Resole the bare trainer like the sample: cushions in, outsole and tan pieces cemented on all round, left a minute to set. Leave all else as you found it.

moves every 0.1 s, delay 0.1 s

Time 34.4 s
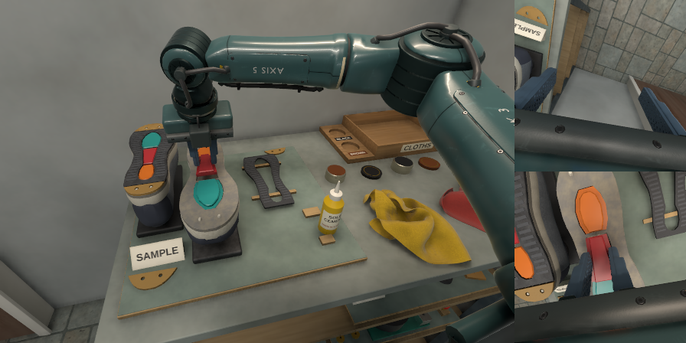C538 R473577355495596526598500520024e550525328 L396548304500600500406500467110e382497230 E481538

R500504500
R500504500
R500503500
R500503500
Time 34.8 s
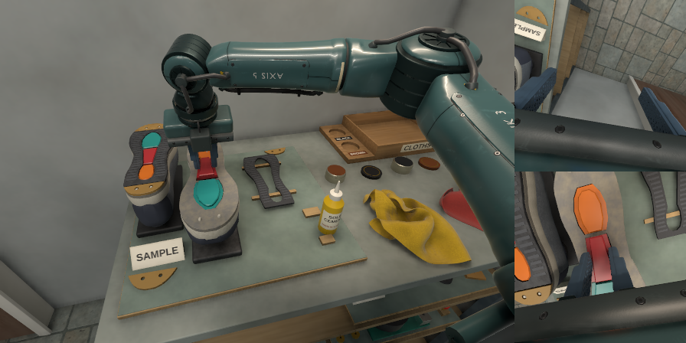C538 R473579355495596526598500520024e550526328 L396548304500600500406500467110e382497230 E481538

R500503499
R500504500
R500504500
R500504500
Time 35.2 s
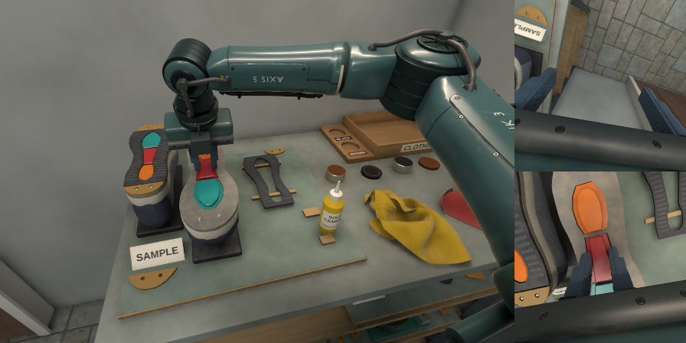C538 R473581355495596526598500520024e550526328 L396548304500600500406500467110e382497230 E481538

R500500500
hold
hold
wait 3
R500500500500500500510
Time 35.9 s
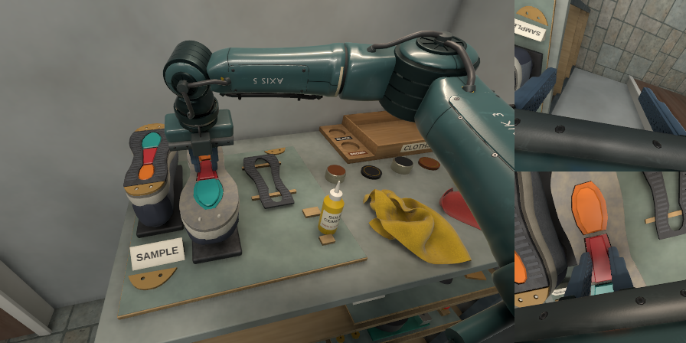C538 R473581355495596526598500520024e550526328 L396548304500600500406500467110e382497230 E481538

hold
hold
hold
hold
R501493500
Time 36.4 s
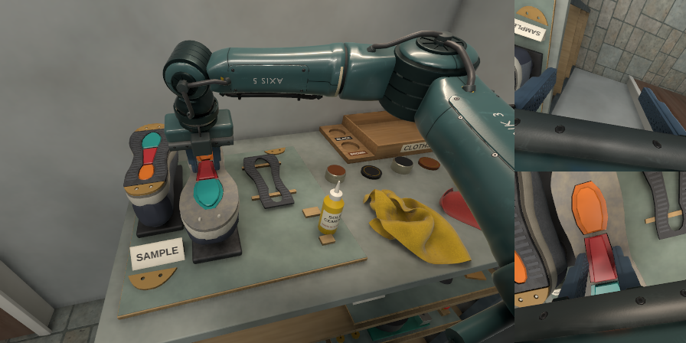C538 R473581355495596526598500520034e550526328 L396548304500600500406500467110e382497230 E481538

R504484499499502500525
R519483494494511499500
R537489488487522499500
R549496485483530500500
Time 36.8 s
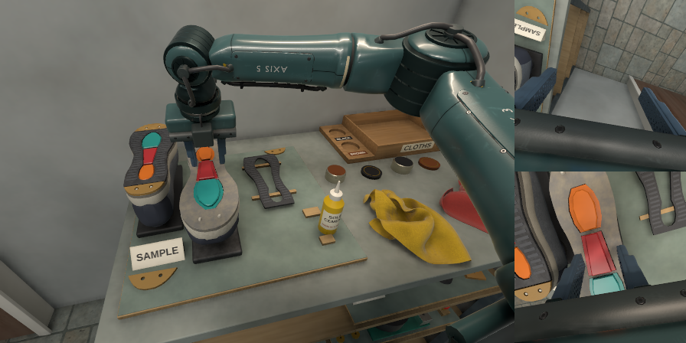C538 R479575353498598520600500508053e556524327 L396548304500600500406500467110e383497230 E481538

R552500483482533502500
R553500482481534504500
R553500482481535506500
R551500483483534509500
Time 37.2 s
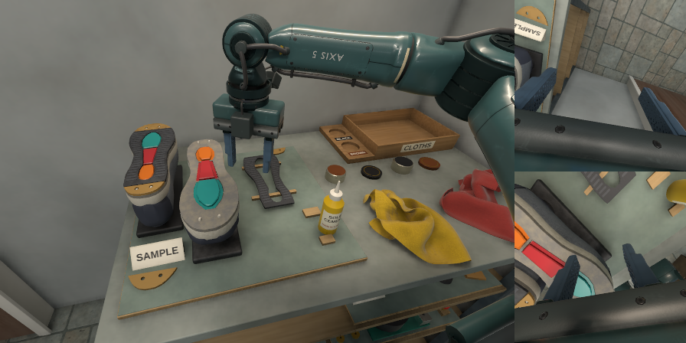C538 R501575346496600494591501459059e577528324 L396548304500600500406500467110e382497230 E481538

R550499484484534511500
R549499485486534513500
R549499486487534515500
R547498488490533516500
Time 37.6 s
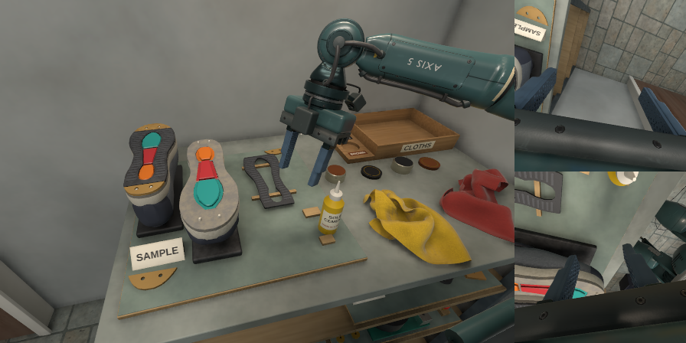C538 R523575339470593480558501419059e606536307 L396548304500600500406500467110e382497230 E481538

R547498490492534517500
R543503492494534518500
R536510494497533518500
R528519498500533518500e522514429 Le500500500
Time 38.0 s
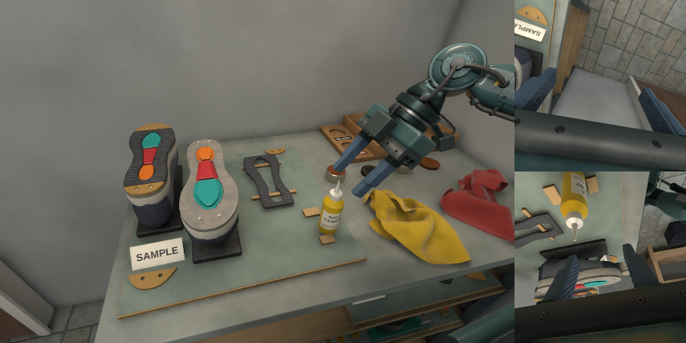C538 R542575335439579495509501400059e625542276 L396548304500600500406500467110e382497230 E481538

R520527502502533518500e513512435
R510534505504531517500e506507448
R503540508505530516500e502504463
R495532509505521511500
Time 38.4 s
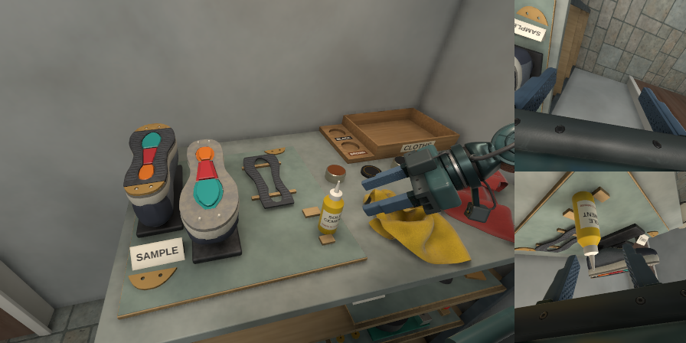C538 R549589336426560532460500408059e629546253 L396548304500600500406500466110e382496230 E481538

R491520509503509504500
R492511506
R497504503500501500500
hold
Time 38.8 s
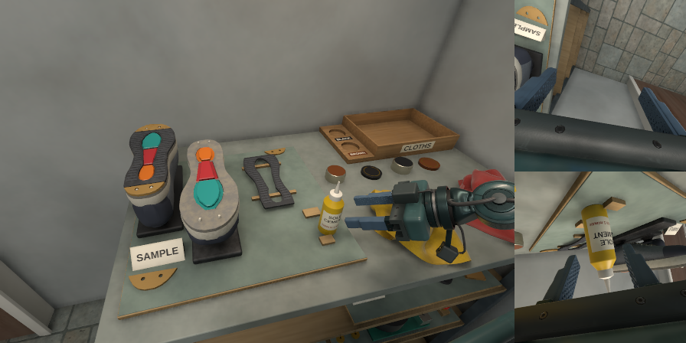C538 R547597338428553544448500415059e629546255 L396548304500600500406500467110e382497230 E481538

hold
R494504504
R488509507
R484512509
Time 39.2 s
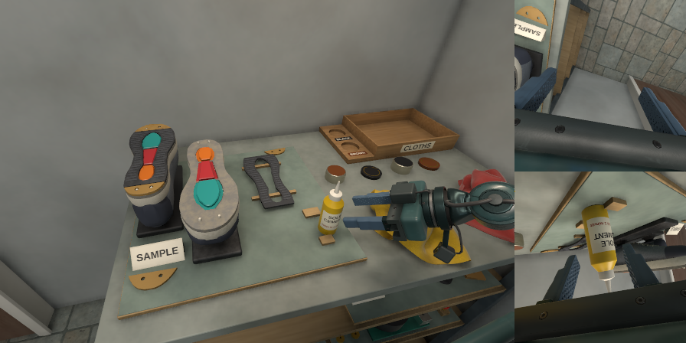C538 R545598339428553545448500415059e628545260 L396548304500600500406500467110e382497230 E481538

R483513510
R484512510
R485511509
R486510508
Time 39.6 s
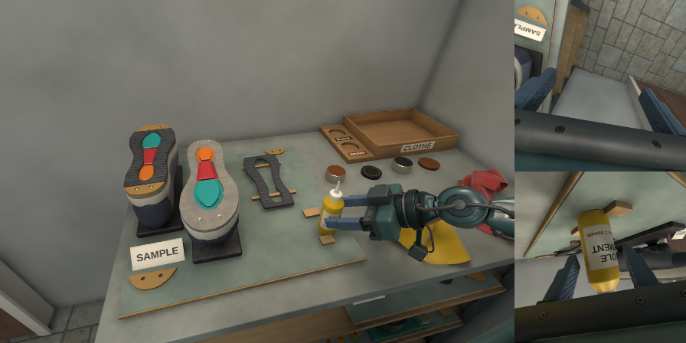C538 R538604344428553544448500415059e626544272 L396548304500600500406500467110e382497230 E481538

R488509507
R494505505
hold
R500500500
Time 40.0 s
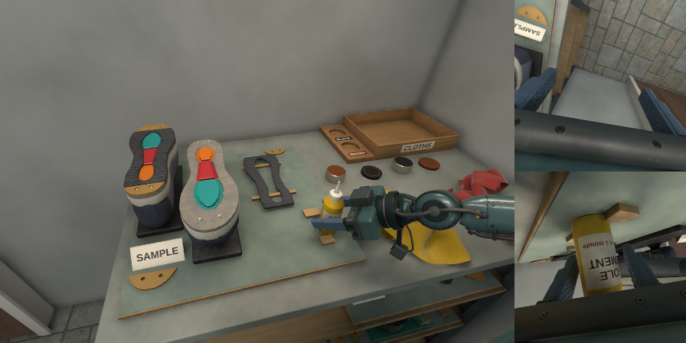C538 R534607346428553545448501415059e624544277 L396548304500600500406500467110e382497230 E481538

R500500499500500500493
hold
R500500500
R500500500500500500493
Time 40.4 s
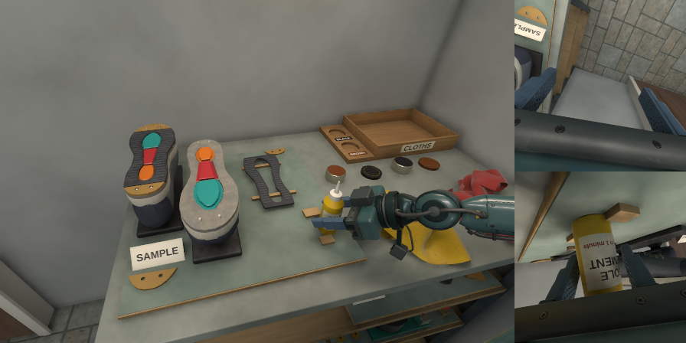C538 R534607346428553545448501415052e624544277 L396548304500600500406500467110e382497230 E481538

hold
R500500500500500500493
hold
R500500500500500500493
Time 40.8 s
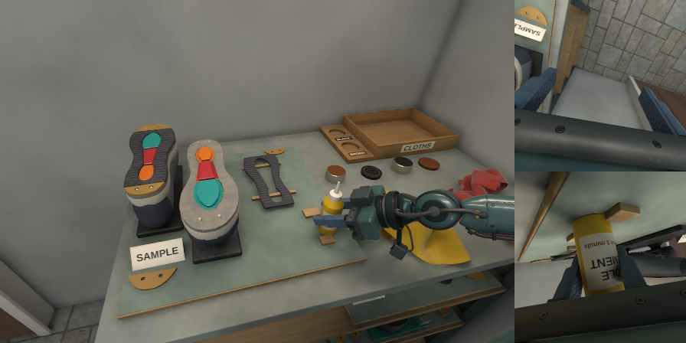C538 R534606346428553545448501415041e624544277 L396548304500600500406500467110e382497230 E481538

hold
R500500500500500500493
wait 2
R501491500
R501480500501499500500
R500466500506495498500
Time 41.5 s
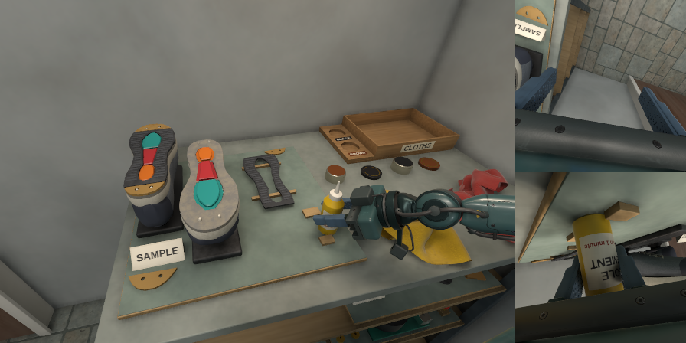C538 R534604346428553545448501415040e625544275 L396548304500600500406500467110e382497230 E481538

R499454499513490496500e504502482
R499450499521485494500e504506481
R498448499527481493500
R497449499530479493500
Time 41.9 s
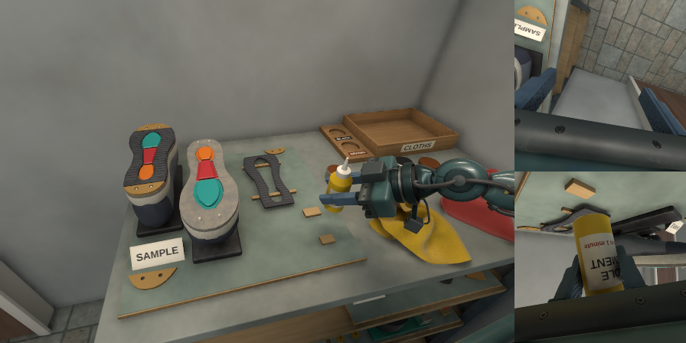C538 R534584346424548543464525410040e627545268 L396548304500600500406500466110e382497230 E481538

R496451501532480493500
R491457503532481493500
R483464505533482494500
R475473510534483494500
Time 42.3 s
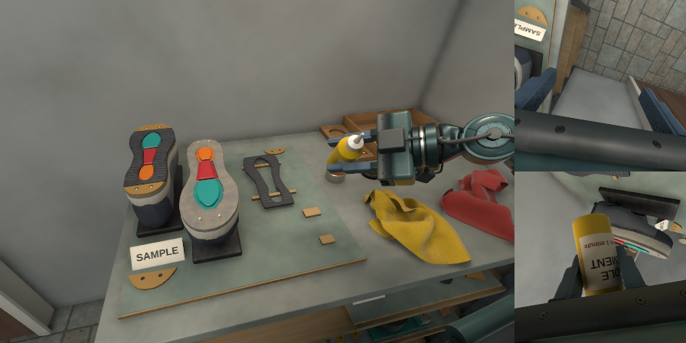C538 R530564347416537539495567426040e626546270 L396548304500600500406500467110e382497230 E481538

R468481513534484495500
R461488516535485495500
R456494518535487495500
R454498518534488496500
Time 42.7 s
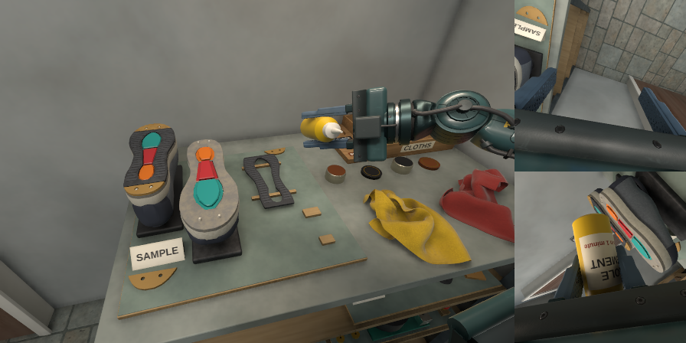C538 R515556353409525534515595471040e620541287 L396548304500600500406500467110e382497230 E481538

R455498518534489497500
R455498519535490498500e471516540 Le500500499
R454498519536491499500
R453498520537492499500
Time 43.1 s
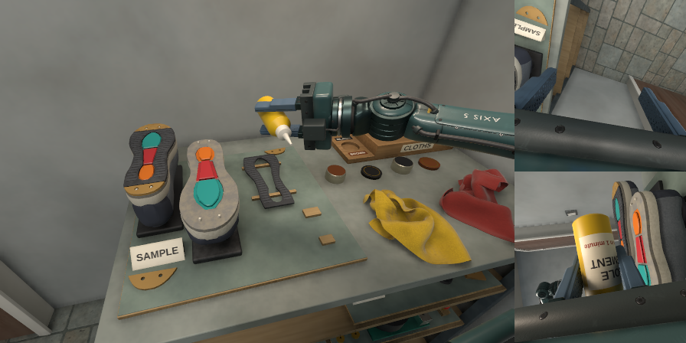C538 R495555361405513528520595525040e607546306 L396548304500600500406500467110e382497230 E481538

R453497521537494499500
R452498521538495500500
R452498520538495501500
R453498521538497501500
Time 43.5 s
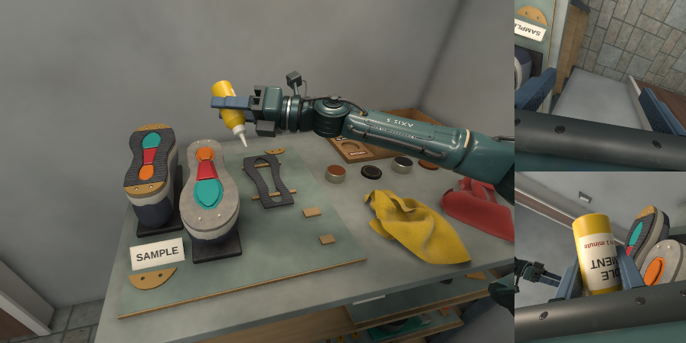C538 R473554370402500521516566573040e587561318 L396548304500600500406500467110e383497230 E481538

R453498521538498502500
R456500520535499503500
R459504518532500503500
R473510512522501502500
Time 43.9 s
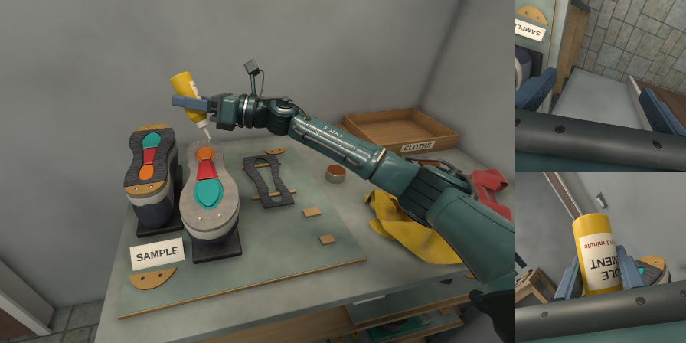C538 R452554379402487513511518598040e559574322 L396548304500600500406500467110e383496230 E481538

R488516505510501501500
R498513502
hold
hold
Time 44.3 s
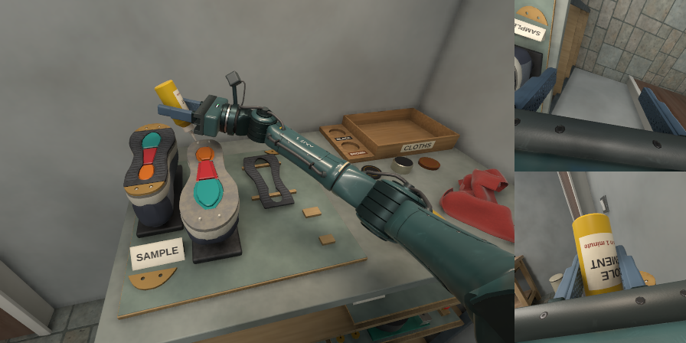C538 R447559381402484512511504599040e553578321 L396548304500600500406500467110e382497230 E481538

hold
hold
R500501500
R499502499501500500500
R499503499
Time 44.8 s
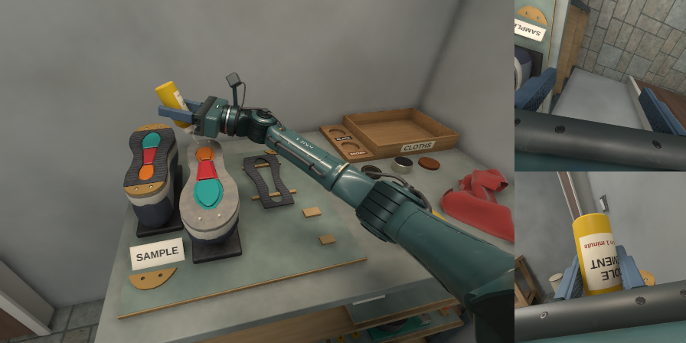C538 R447559381402484511511503599040e553578321 L396548304500600500406500467110e382497230 E481538

R500503499
R500503500
R500503500
R500503500
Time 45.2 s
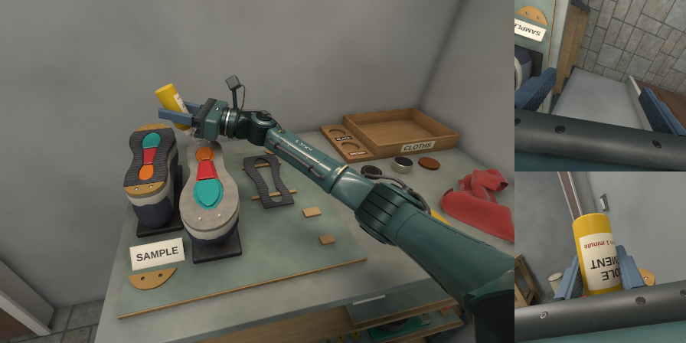C538 R447561381402484511511503599040e553579321 L396548304500600500406500467110e382497230 E481538

R500503500
R500503500
R500500500
hold
hold
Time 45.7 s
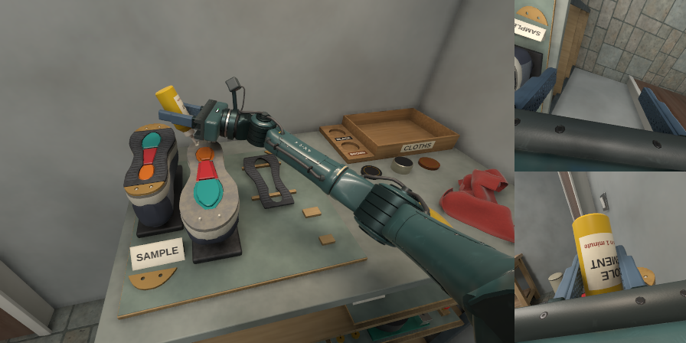C538 R447561381402484511511503599040e553579321 L396548304500600500406500467110e382497230 E481538

hold
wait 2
R506500501499500499500
R512500502
R516500503
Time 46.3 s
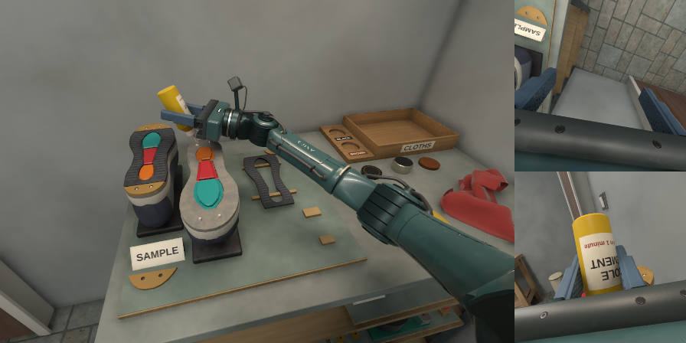C538 R449561381402485512511504599040e555578321 L396548304500600500406500467110e382497230 E481538

R517500503
R516499503
R514500504
R509500505
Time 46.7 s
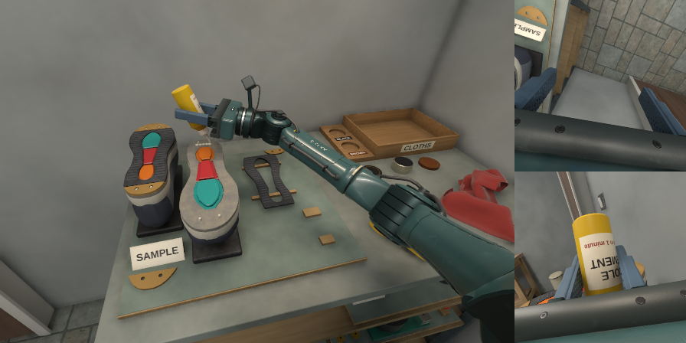C538 R456561382402485511511504599040e560579320 L396548304500600500406500467110e382497230 E481538

R505499507
R499500507
R492499506
R489499505
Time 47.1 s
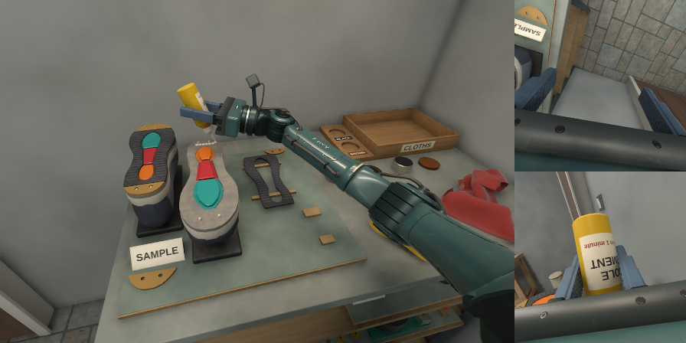C538 R456561385402485511511504599040e557578321 L396548304500600500406500467110e382497230 E481538

R488500503
R488500501
R488499500
R488500498
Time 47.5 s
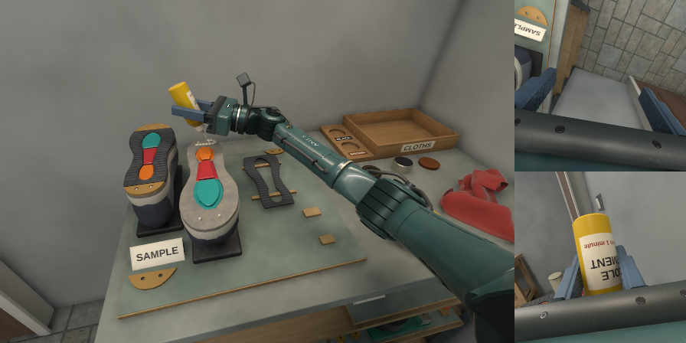C538 R451561386402485511511504599040e552577322 L396548304500600500406500467110e382497230 E481538

R489500496
R490500495
R490500493
R492500491
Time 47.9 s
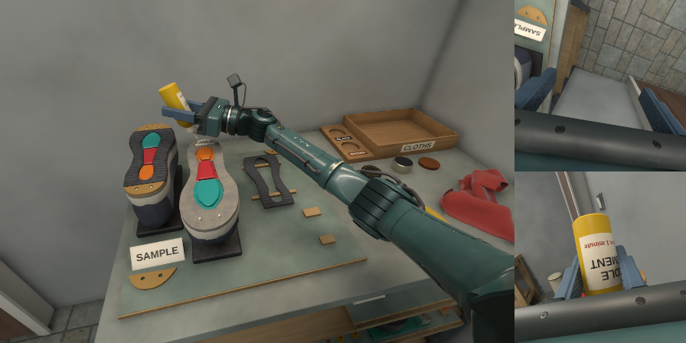C538 R446561384402485511511504599040e550577321 L396548304500600500406500467110e382497230 E481538

R495500490
R500500490
R504500490
R510500493
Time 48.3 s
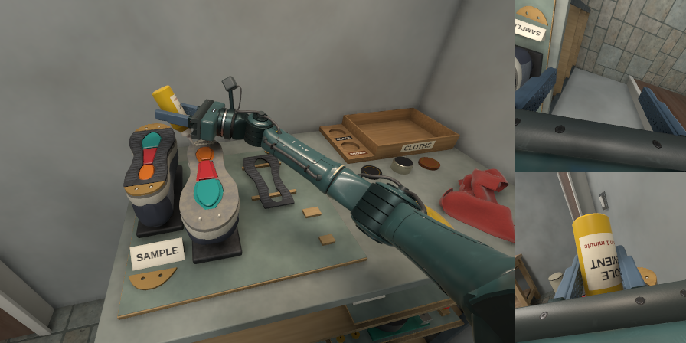C538 R446561379402485512511504599040e553579320 L396548304500600500406500467110e382497230 E481538

R516500499500500499500
R517500503
R517501503500499499500
R516501502500500498500
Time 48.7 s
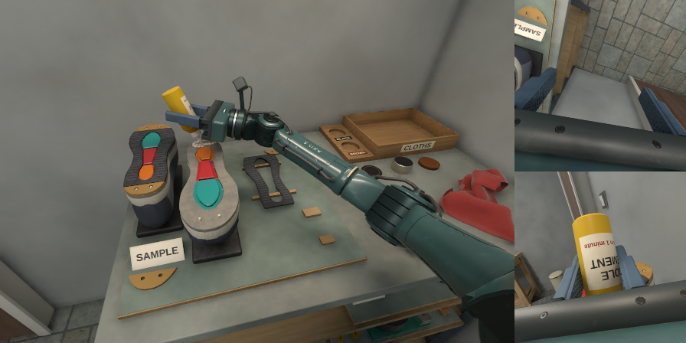C538 R453561380402486511511504599040e559579320 L396548304500600500406500467110e382497230 E481538

R515501500500500498500
R514501493500500498500
R512502484500500497500
R507502476499500497500
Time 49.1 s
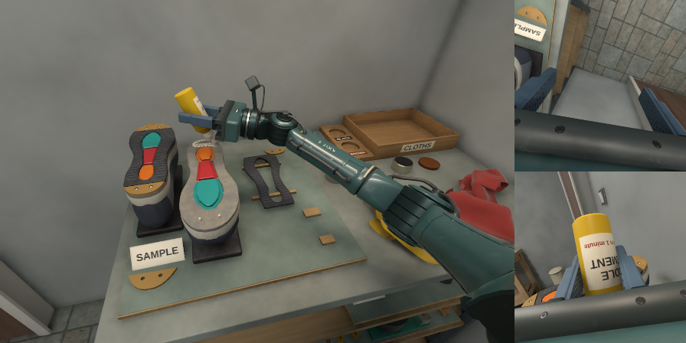C538 R459562377401490512511503599040e567578319 L396548304500600500406500467110e382497230 E481538

R503502473499499497500
R502502471500499497500
R503502472500500498500
R505502472
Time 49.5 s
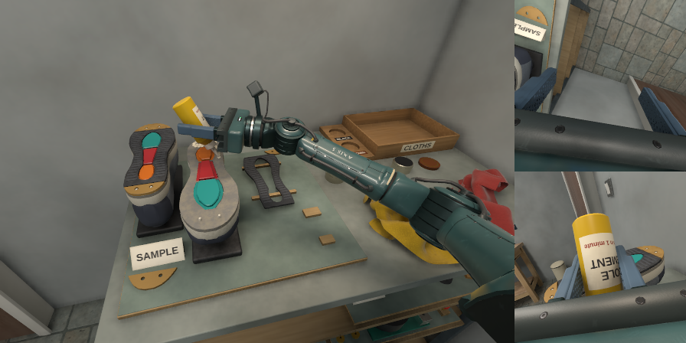C538 R460563365401494512512504599040e577577316 L396548304500600500406500467110e382497230 E481538

R507502473500500499500
R509503473
R510502473
R511502474
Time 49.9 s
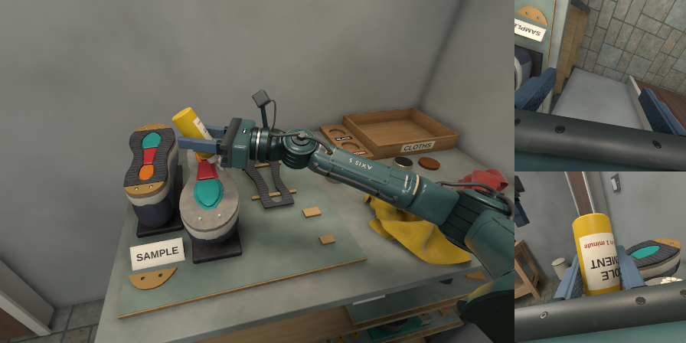C538 R464563353401495512512503599040e586575313 L396548304500600500406500467110e382497230 E481538

R511503474
R509503473
R508503473
R505502472
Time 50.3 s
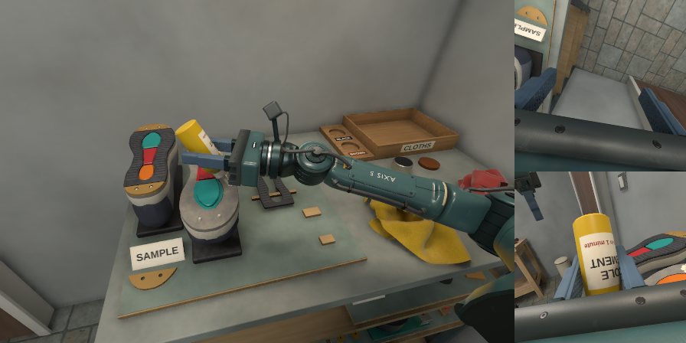C538 R469563341401495512512503599040e594573309 L396548304500600500406500467110e382497230 E481538

R502502472
R500502476
R500502481
R499502489
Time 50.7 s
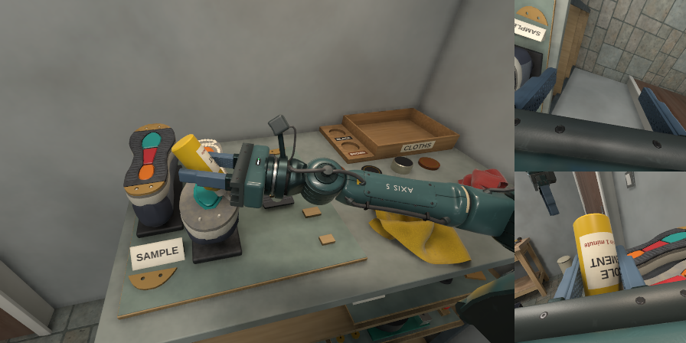C538 R469564330401495512512503599040e598569308 L396548304500600500406500467110e382497230 E481538

R499501497
hold
hold
R494500498
R489500495
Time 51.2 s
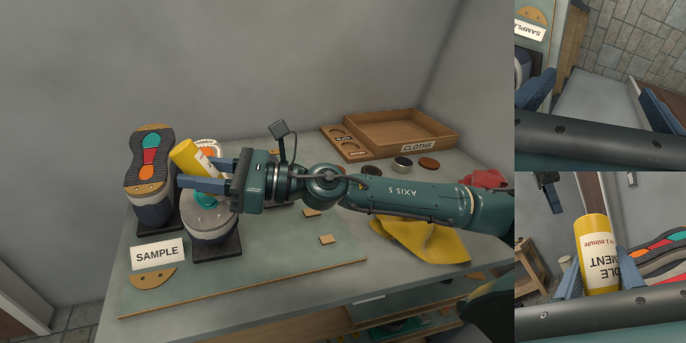C538 R469564329401495512512503599040e597568309 L396548304500600500406500467110e382497230 E481538

R485500494
R483500494
R481499495
R481499496
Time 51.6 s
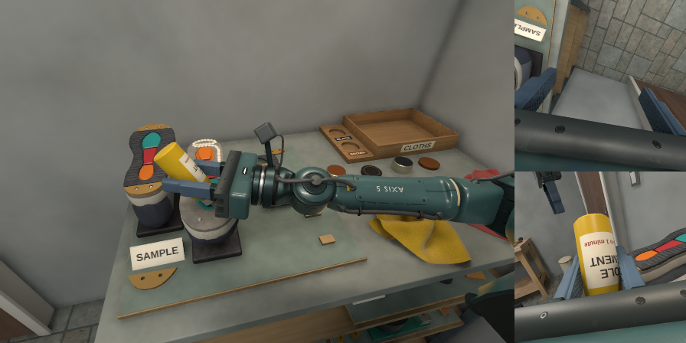C538 R462564327401495512512504599040e591565315 L396548304500600500406500467110e382497230 E481538

R482499497
R484500497500500500500
R486500495
R489500492
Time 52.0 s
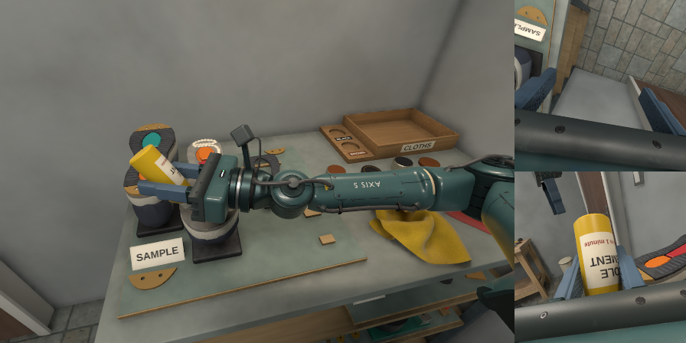C538 R455564325401495512512504599040e584563320 L396548304500600500406500467110e382497230 E481538

R496499490
R505499489
R511500492
R514500496
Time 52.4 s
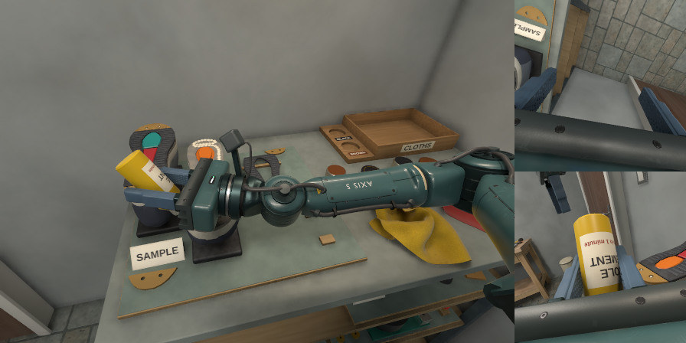C538 R454564321401495512512503599040e584561320 L396548304500600500406500467110e383497230 E481538

R515500499
R515499501
R515500503
R515500506
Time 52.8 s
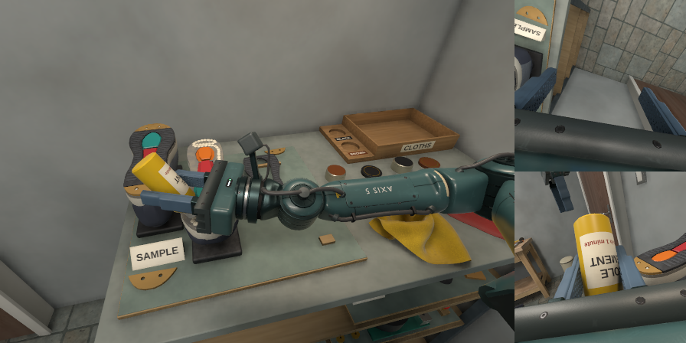C538 R461564321401495512512504599040e591562315 L396548304500600500406500467110e382497230 E481538

R513500508
R511500510
R506500512
R501500513
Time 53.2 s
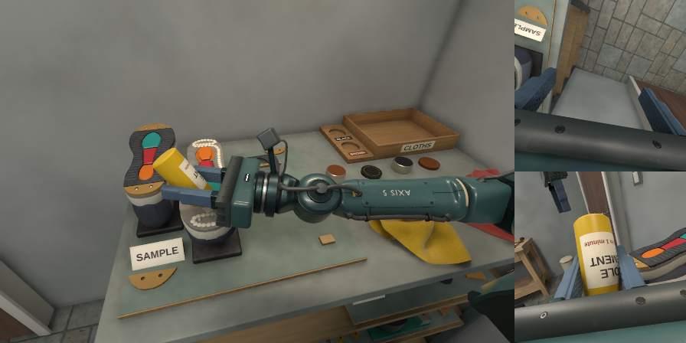C538 R466564325401495512512504599040e596566311 L396548304500600500406500467110e382497230 E481538

R494500510
R487500506
R482500502
R481500497
